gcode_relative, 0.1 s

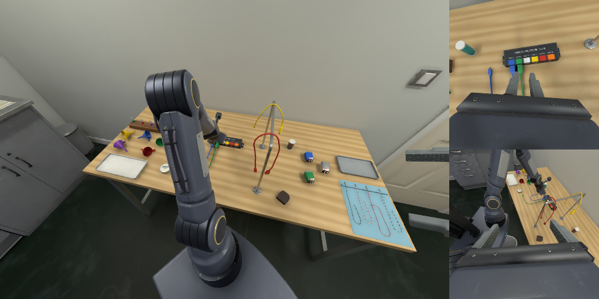R 329 -44 522, -18 79 -59, 94 32 14, 110. L 399 555 141, 48 38 -79, 43 -89 -17, 22. Camera 23 60 741, 43 50 -75, 76 -65 0

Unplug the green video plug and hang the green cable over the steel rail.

T2 G91 G1 X-5.3 Y3.0 Z-17.3 A-1.5 B-0.8 C2.2 S21.7
